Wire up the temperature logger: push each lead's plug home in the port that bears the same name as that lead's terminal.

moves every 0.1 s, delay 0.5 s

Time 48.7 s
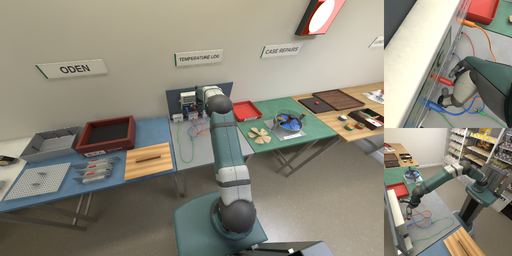C547 R507667453437571532577562517024t516520606i516575607m507544569e527579347

R507490495t500501500
R509487493500501500500
R511483491500502500500
R509487484500500500500
R504495473501497499500
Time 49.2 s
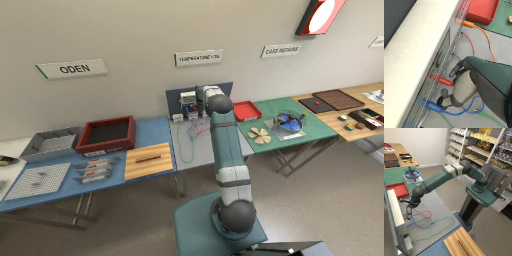C547 R508666452437571532577561517024t516520606i517573607m507544574e528577346

R500501465504493498500
R498503462507489496500
R498503463508487495500
R498503467508487495500
R498503471508487494500
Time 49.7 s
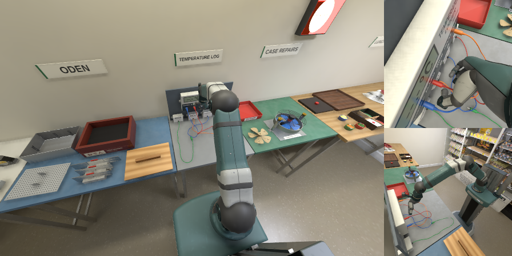C547 R512659446437571533577561516023t516520606i517573607m507544574e530567339

R498503473509487494500
R498504475509487493500
R498505475509487493500
R498506476509488493500
R498507476509488492500
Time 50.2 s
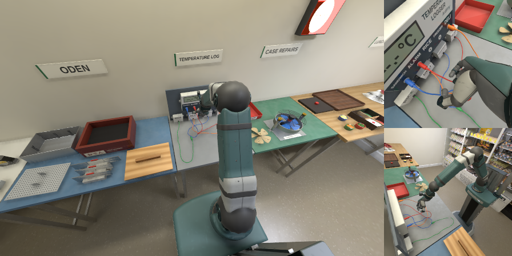C547 R512661426436571529576551541023t516520606i517573607m507544574e531555326

R497510475509488492500
R497513476509488492500
R496520477509489492500
R494528477508489492500
R493533482507491493500
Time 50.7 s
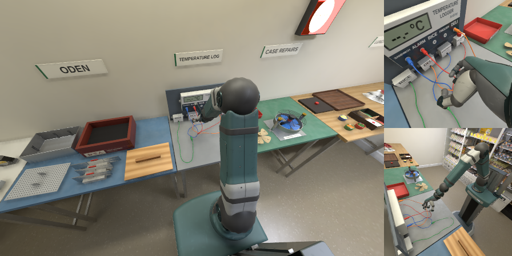C547 R511663413439575527569531566023t516520606i517573607m507544574e531550320

R494536489505494496500
R495535495502497498500
R495531499
R496523501500499500500
R498516502
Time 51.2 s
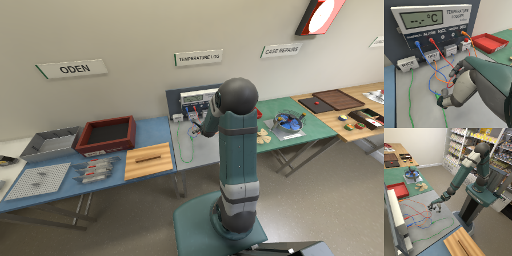C547 R509674400446579527555509583023t516520606i517573607m507544574e529553325

R499510502
R499505501
R500502500
hold
hold
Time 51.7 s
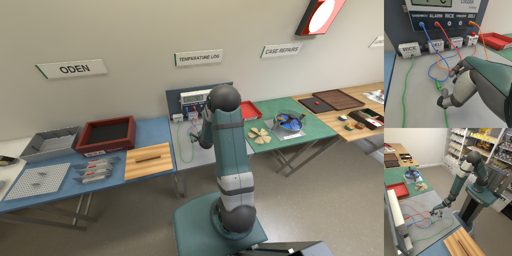C547 R507690398446580527551505586023t516520606i517573607m507544574e526564336

R500500501
hold
hold
hold
R496504503
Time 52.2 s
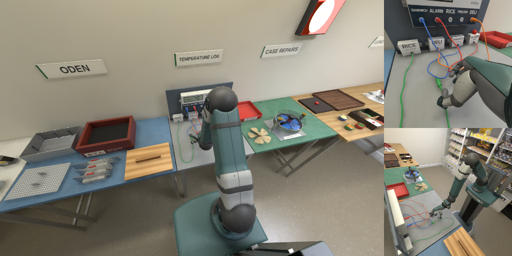C547 R507692399446580527551505586023t516520606i517573607m507544574e526566337

R492508506500499500500
R491510507500498500500
R492510507
R494512505500499500500
R496514503
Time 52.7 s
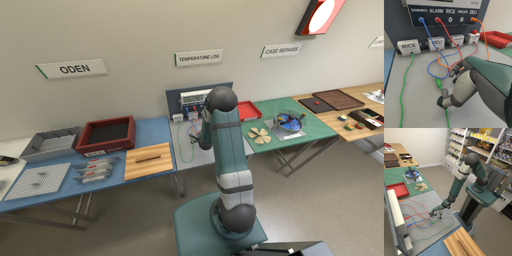C547 R506693399446580527551505586023t516520606i517573607m507544574e525566338

R498514504
R498511506
R498508508
R498503510
R499501506
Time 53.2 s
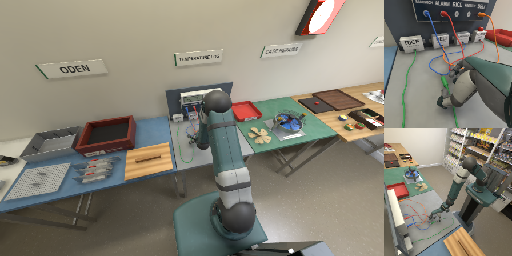C547 R502700402446580526549505587023t516520606i517573607m507544574e523572342

R499501503i499501501
Ri499502502
hold
Rt501505500i500497502
R499501500i501496501
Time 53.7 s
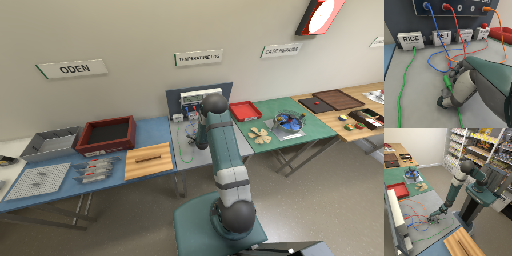C547 R501703406445580526549505587022t516520606i517572606m507544574e522576345

R499501501i501495500
Rt500503500i500495500
Rt500502500i500495500
Ri500495500
Rt500502499i500496499m500500499
Rt501507497i502492497m500500497
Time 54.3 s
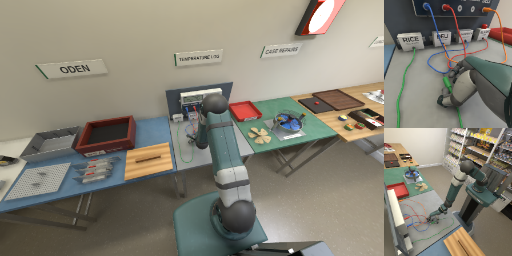C547 R501703407445580526549505587017t517525606i517569608m507544574e522576345

Rt501512496i502489495
Rt501511496i502490495m500500497
R500499500t501506498i501495498m500500497
Rt501507498i501494498m500500497
Ri501495499m500500497
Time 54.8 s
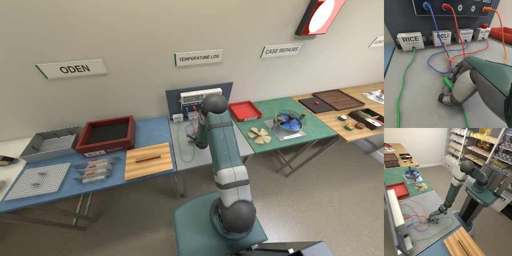C547 R501703407445580526549505587011t517528606i518563607m507544574e522576345

Rt500503500i500496500m500500497
Rt500503499m500500497
Rt500504499i501494498m500500497
Rm500500497
hold
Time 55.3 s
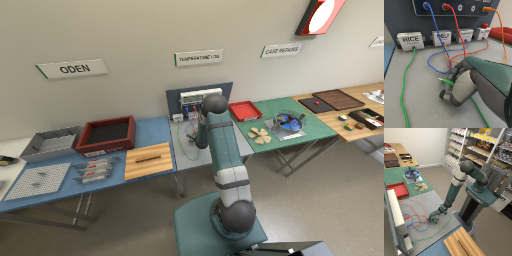C547 R501703407445580526549505587002t518534605i519558606m507544569e523576345

hold
hold
R507498497500501500500t501507497i501491496m500501499
R515493495500503500500t501508496
R519481494500504500500i501491495
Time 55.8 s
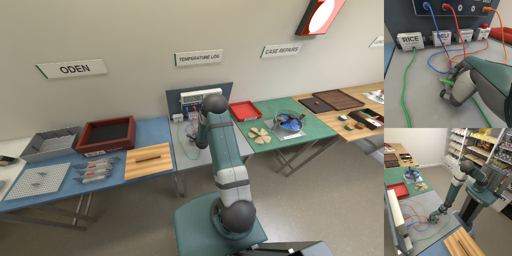C547 R501703407445580526549505587002t518534606i519558608m507544564e523576345

R518469494500504500500t501509496i502491495
R513458496t501510495i502490494
R508451500499502500500t501509496i502490495
R506449502497504502500t501510495i501490494
R506452503495506505500t501509496i502491495
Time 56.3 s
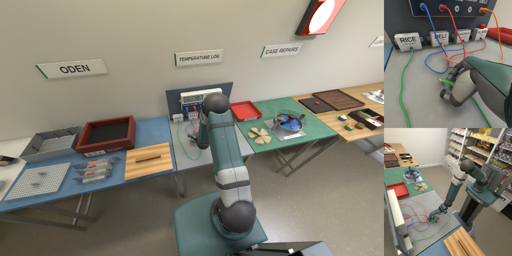C547 R506700405446580527551505586002t518534606i519557608m507545563e526572342

R507461506492509507500
R508471510490511508500
R509479514490513508500
R510485516491513508500t501510495i501490494
R511490517491513508500
